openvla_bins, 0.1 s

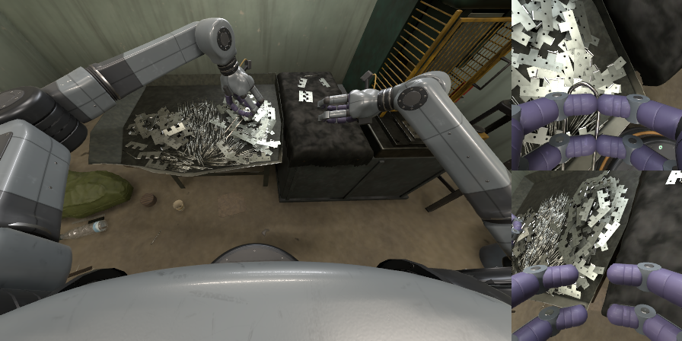R 246 -203 619, -58 -6 81, 81 -6 58, 25, tips 22 -25 156, 22 19 156, -22 19 156, -22 -19 156. L -24 -228 672, 31 46 84, 79 36 -49, 0, tips 22 8 155, 22 -9 155, -22 -9 155, -22 8 155. Camera 632, 0 -56 -83

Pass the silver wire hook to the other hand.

124 129 128 123 132 132 34 128 130 128 128 128 128 128 128 128 128 128 128 141 126 129 127 129 122 0 128 128 128 128 128 128 128 128 128 128 128 128
